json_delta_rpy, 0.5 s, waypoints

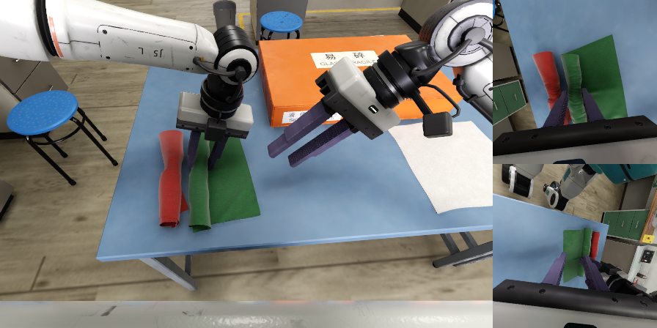R 391 -70 135, -6 63 -77, -7 77 64, 43. L 446 102 35, -3 32 -95, 9 -94 -33, 36. Base. Head 0 55. Camera 142 0 458, 57 0 -82, 0 -100 0

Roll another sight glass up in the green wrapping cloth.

{"right": {"position": {"x": 0.4, "y": 9.1, "z": -1.6}, "rotation": {"roll": -2.8, "pitch": -0.3, "yaw": 0.1}, "grip": 0.36}, "left": {"position": {"x": 0.0, "y": 0.1, "z": 30.7}, "rotation": {"roll": -6.0, "pitch": -0.6, "yaw": 0.0}, "grip": 0.31}}
